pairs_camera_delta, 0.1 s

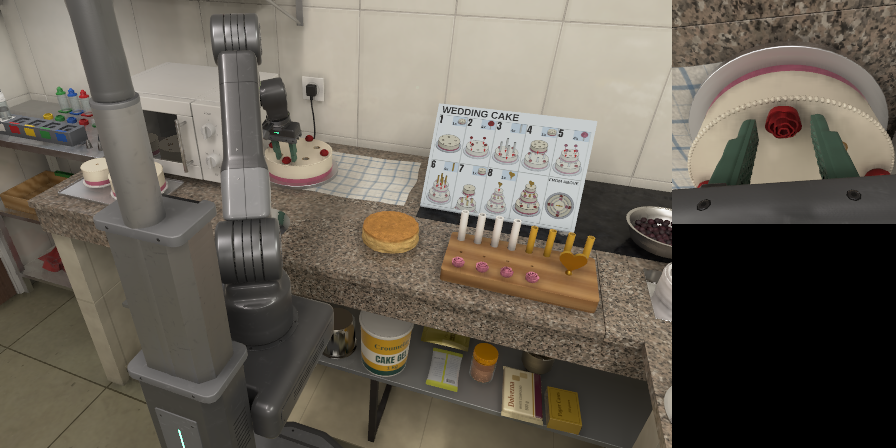R -154 -211 1525, 9 69 72, -94 -19 30, 42. Base. Camera 743, -1 -84 -54

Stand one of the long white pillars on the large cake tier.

position x=+4 y=-17 z=-14 rotation rx=-0.1 ry=+0.0 rz=+0.0 grip=-12 | base forward=+0 left=+0 turn_left=+0.0
